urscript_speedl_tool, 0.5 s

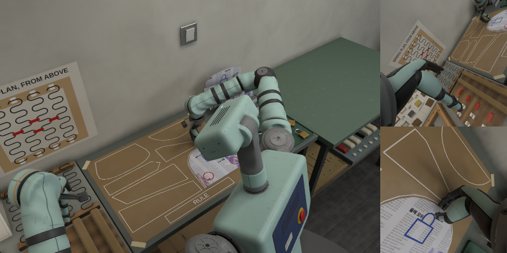R 11 979 1016, 34 82 -47, -38 57 72, 15, tips 12 25 105, 18 53 106, 4 53 105. L -327 659 479, 0 100 0, 30 0 -95, 81, tips 13 10 103, 18 -89 104, 3 -90 105. Base. Camera 1800, -2 65 76, 100 3 0

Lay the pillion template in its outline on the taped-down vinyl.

speedl(in_tool([-0.031, -0.009, -0.121, -0.23, 0.00, 0.01]), a=5) # right
rq_move(200) # right
set_thumb([0.000, 0.000, 0.000]) # right
set_index([0.000, 0.002, 0.000]) # right
set_middle([0.000, 0.002, 0.000]) # right
speedl(in_tool([0.000, 0.000, 0.000, 0.00, 0.00, 0.00]), a=5) # left
rq_move(0) # left
set_thumb([0.000, 0.000, 0.000]) # left
set_index([0.000, 0.000, 0.000]) # left
set_middle([0.000, 0.000, 0.000]) # left
set_base([0.000, 0.000, 0.000])
